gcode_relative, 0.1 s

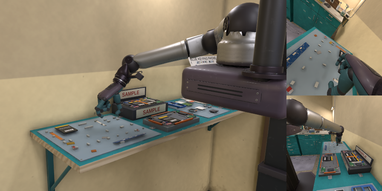R 556 80 49, -1 0 -100, 12 99 -1, 36, tips 15 12 111, 15 81 112, 6 44 74, -10 40 66, -21 39 59. Base. Camera -255 677 355, 70 -68 -21, -69 -72 3

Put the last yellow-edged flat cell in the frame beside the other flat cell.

G91 G1 X12.5 Y24.0 Z-0.8 A-0.1 B0.0 C1.1 S35.1
